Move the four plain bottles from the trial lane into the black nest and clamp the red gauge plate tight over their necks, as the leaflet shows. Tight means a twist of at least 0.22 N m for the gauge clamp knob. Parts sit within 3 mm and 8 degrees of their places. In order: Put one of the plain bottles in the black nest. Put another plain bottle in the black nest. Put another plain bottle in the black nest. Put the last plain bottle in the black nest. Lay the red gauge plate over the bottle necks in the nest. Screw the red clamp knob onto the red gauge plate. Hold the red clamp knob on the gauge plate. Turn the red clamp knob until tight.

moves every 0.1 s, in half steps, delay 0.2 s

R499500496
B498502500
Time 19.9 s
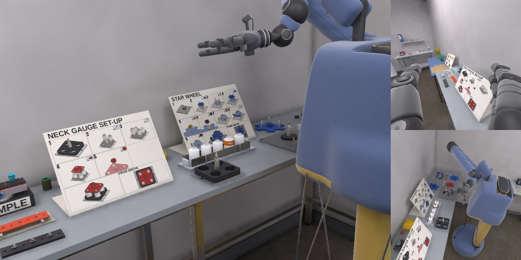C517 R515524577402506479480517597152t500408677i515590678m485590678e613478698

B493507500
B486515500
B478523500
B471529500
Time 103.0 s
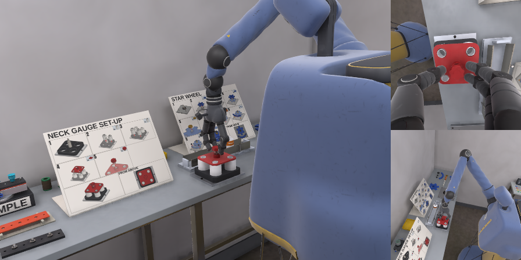C517 R518624607500600500451500587042t500466677i515531678m485531678e602473637

hold
Rt500501500
Rt500510500i500492501m500492501
Rt500512500i500489501m500489501
Rt500511500i500489500m500489500
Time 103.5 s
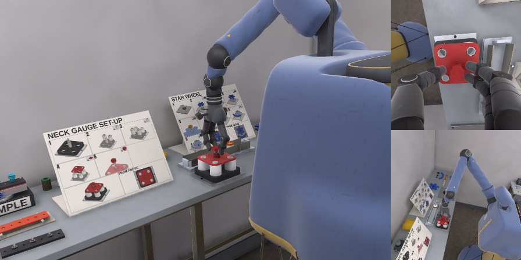C517 R518624607500600500451500587041t500467677i515531678m485531678e602473637

Rt500507498i500494498m500494498
Rt500514494i500489495m500490495
Rt500519491i500485494m500486494
R499498496500524500500t500519492m500486495e507528525
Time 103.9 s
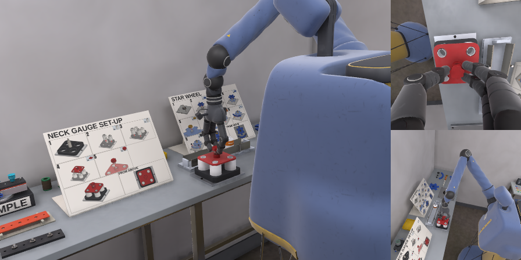C517 R518624607500600500451500587024t500476677i515524679m485523678e602473637

R497496496500562500500t500522490i500482493m500483494e512544538
R497496496500588500500t500522490i500481493m500482493
R497496496502596500500t500524490i500480493m500481493
R497496496502598500500e503518514
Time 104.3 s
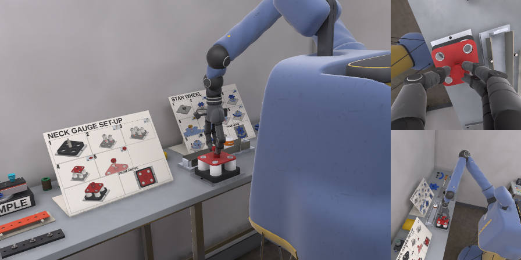C517 R518624606500600500479500598022t500478676i515523678m485523677e603477641

R498496498500598500500
R498496498500598500500e505518513
R498496498500598500500
R498496498502598500500e502516512
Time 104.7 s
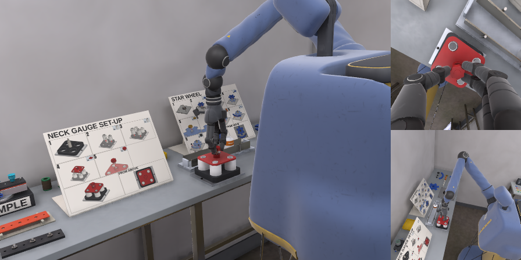C517 R518624607500600500550500587022t500478676i515522678m485522677e604482644

R500496498502600500500
R500496498500600500500e504516511
R500496500500600500500
R500496498500598500500
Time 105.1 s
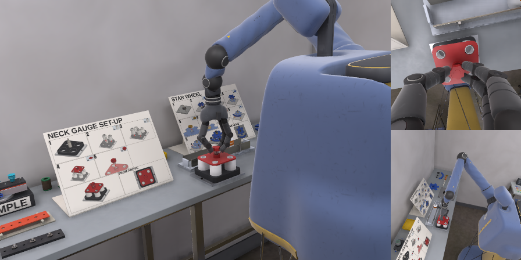C517 R517624607500600500595500530022t500478676i515523678m485522677e604485647

R500496498500598500500e506518511
R502496498500598500500
R502496498502600500500e504514509
R502496498502598498500
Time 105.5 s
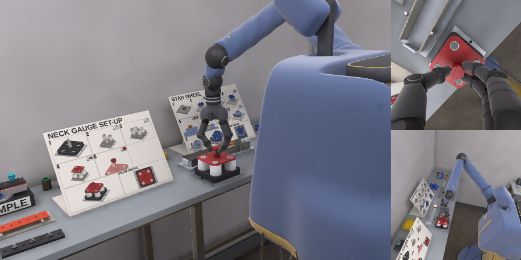C517 R517624608500600500591500458022t500478676i515523678m485522677e605488649

R502496498500598500500e506516511
R502496498500596500500
R501496496500596500500
R501496496500596500500e508516511
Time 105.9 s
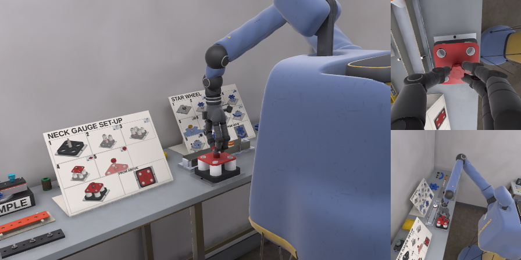C517 R518624608500600500540500408022t500478676i515522678m485522677e606491651

R501496496500594500500
R501496496500594500500e506514509
R501494496500594500500
R501496494500594500500e506514509
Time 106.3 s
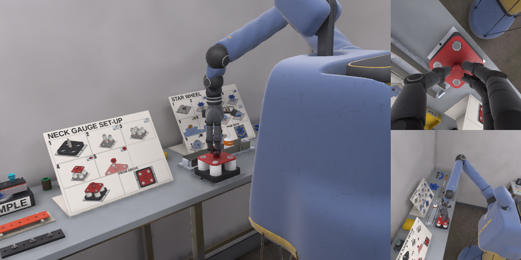C517 R518624608500600500470500405021t500478676i515522678m485522677e607494653

R501496494500594500500t500523490i500482493m500482494
R501494494500594500500
R499496494500592500500e502502500
R499496494500592500500e501490494
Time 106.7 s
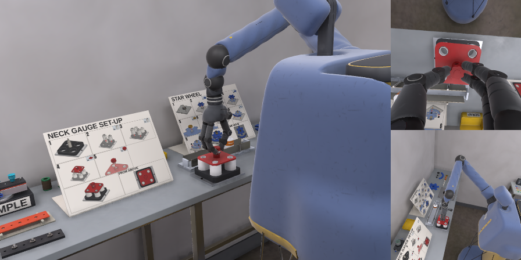C517 R519624608500600500415500447022t500478676i515522678m485522677e607497655

R499494494502592500500
R499496494500592500500e504514507
R499496494500586500500
R499494496500556500500t500522490i500483494m500483494
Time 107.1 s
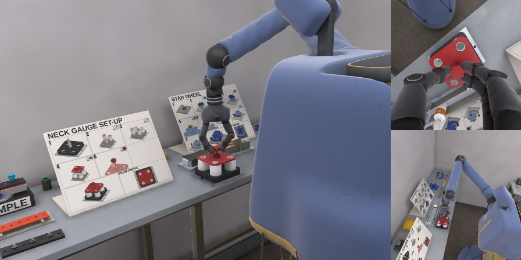C517 R519624607500600501401500512022t500478676i515522678m485522678e607497654

hold
hold
R499494496500500500500
hold
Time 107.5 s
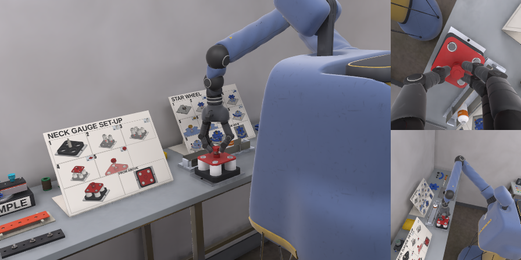C517 R519624607500600500410500544022t500478676i515522678m485522678e607499655

Rt500517493i500487495m500487496
R499496496500504500500t500506498i500495499m500496499
R499498496500508500500t500499500i500501500m500501500
R499498496500502500500t500498500i500502500m500502500
R500498498500488500500t500497500i500503500m500503500
R500498498500454500500t500496500i500504500m500504500e503494495
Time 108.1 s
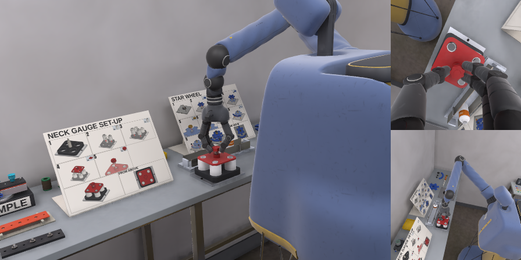C517 R519624607500600500412500547024t500477676i515523678m485523678e607499656

R500498500500424500500t500491500i500507500m500508500
R500496500500408500500t500493500m500506500e503490495
R500496500500406500500
R500498500500406500500m500501500e501490496
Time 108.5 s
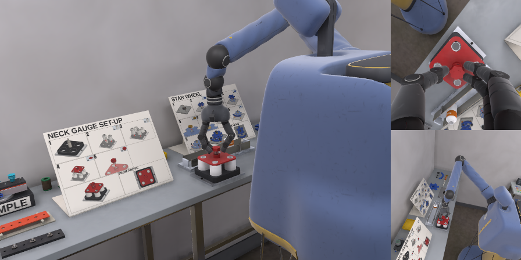C517 R519624607500600500401500517033t500472676i515528678m485528678e607498655

R500500500500404500500
R500498498500404500500e501490494
R498496498500406500500
R498496498500406500500e498488492
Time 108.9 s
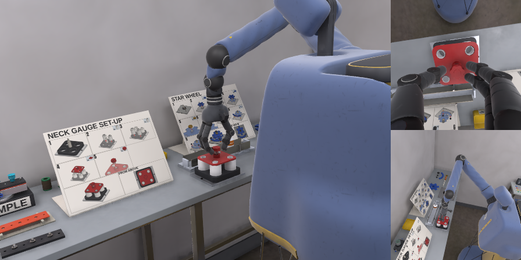C517 R519624608500600500414500449042t500467676i515532678m485532678e607495654

R498498498500406500500
R497498496500406500500e497490495
R497498496500404500500
R497496496500406500500e498488492
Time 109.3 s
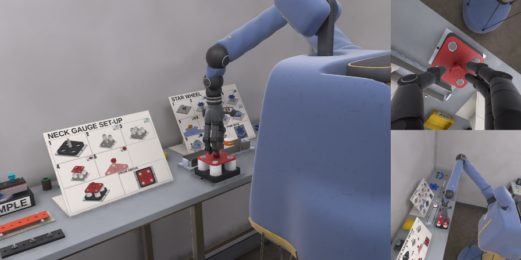C517 R518624608500600500468500405042t500467676i515532678m485532678e607492652

R498498498500406500500
R497496496500406502500e500488492
R497498496500406502500
R497498496500406500500e496488493
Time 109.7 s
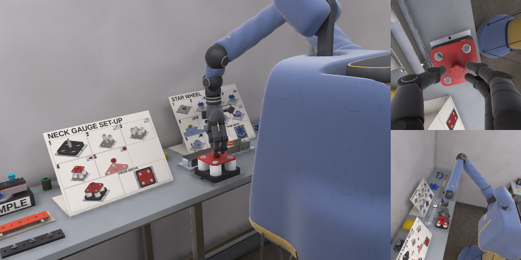C517 R518624608500600500537500407042t500467676i515532678m485532678e605489650

R499498494500406500500
R497496495500402500500e498486490
R499496494500402500500
R499498494500400500500e498488492
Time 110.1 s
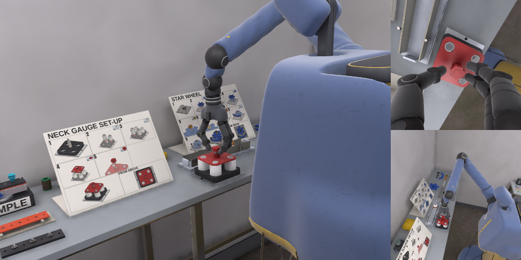C517 R517624608500600500589500454042t500467676i515532678m485532678e604486648

R501498496500400500500
R501496496500400500500e500486492
R501498494500402500500
R501498494500404500500e498488492
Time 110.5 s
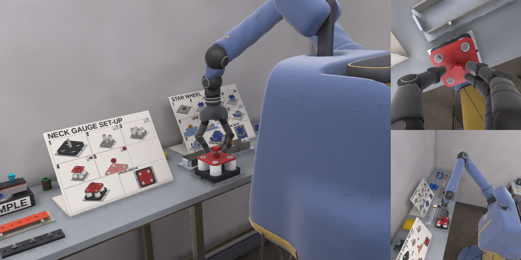C517 R517624607500600500596500526042t500467676i515532678m485532678e603483645

R501498496500406500500
R502496498498406500500e502486491
R504498497498404500500
R504498497500406500500
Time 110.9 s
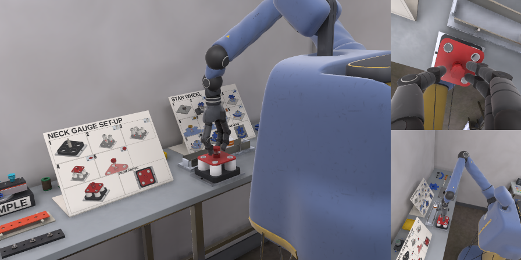C517 R518624606500600501555499584042t500467676i515532678m485532678e602479642

R501498496500406500500e500490490
R502496498500406500500
R502496498500406500500e500486490
R502498498500420500500
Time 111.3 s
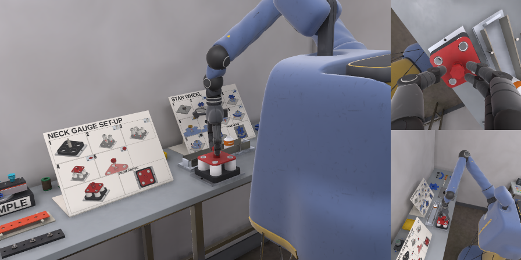C517 R518625606500600500486500599042t500467676i515532678m485532678e602476640

R500498498500456500500
hold
hold
hold
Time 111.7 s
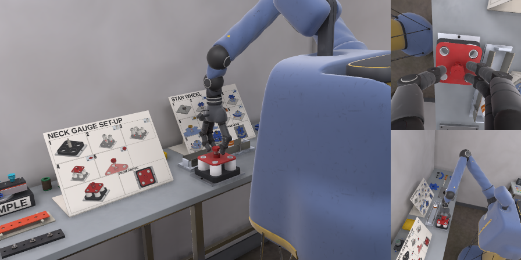C517 R518624606500600500437500578042t500467676i515532678m485532678e602474638

Rt500506500i500493500m500493500
Rt500512500i500488500m500488500
Ri500488500m500488500
Rt500505499i500496499m500496499
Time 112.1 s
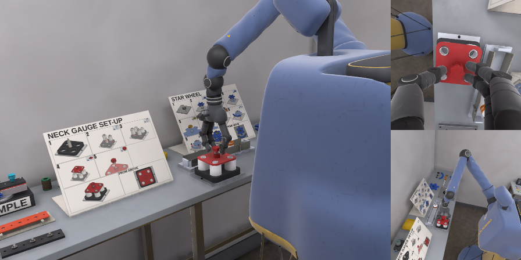C517 R518624607500600500437500578037t500470676i515529678m485529678e602474638

Rt500511495i500491496m500491496
Rt500520491i500485493m500484493
R499498496500514500500t500522490i500482493m500482493
R499496496500550500500t500522490m500482493e504508507
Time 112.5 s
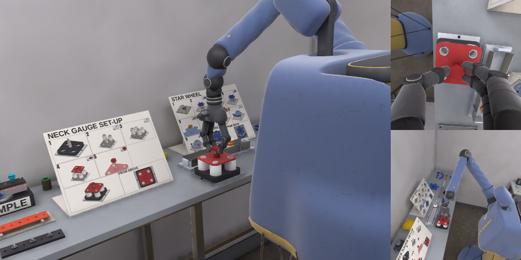C517 R518624607500600500437500578024t500477676i515523678m485523678e602474638

R499496496500582500500t500523490i500482494m500481493
R497496496502594500500
R497496496500594500500e505516513
R497496496500596500500
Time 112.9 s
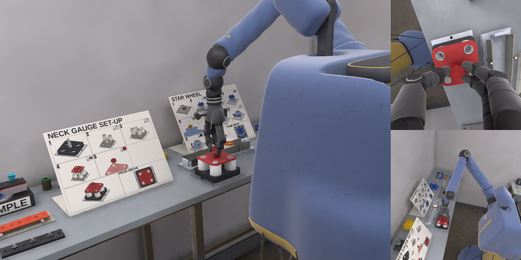C517 R518625606500600500474500597022t500478675i515522677m485523677e602475639

R500496498500594500500
R500496498500594500500e505518513
R500496498500596500500
R499496496502596500500
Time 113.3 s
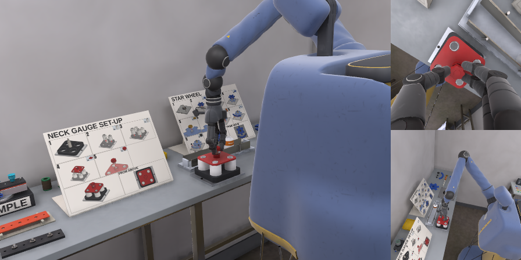C517 R518625607500600500544500590022t500478675i515522677m485522677e603479642

R500496498502598500500e505518513
R500496498500598500500
R500496498500598500500e507516513
R500496498500598500500
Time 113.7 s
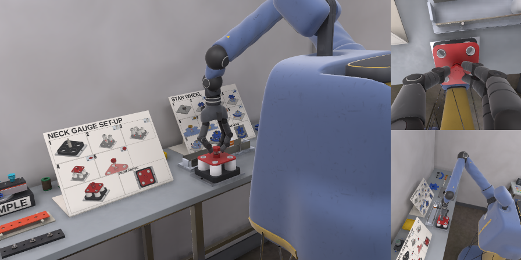C517 R517625607500600501592500538022t500478675i515521677m485522677e603482644

R500496498500600500500e505518513
R500494498500600500500
R502494498500598500500e507518513
R502496498502594500500
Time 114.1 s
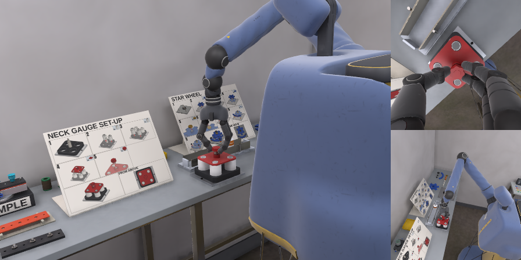C517 R517625608500600500594500466022t500478675i515522677m485522677e604485647

R501496496502594500500e506516511
R501494496500594500500
R501494496500594500500e508516511
R501496496500596500500
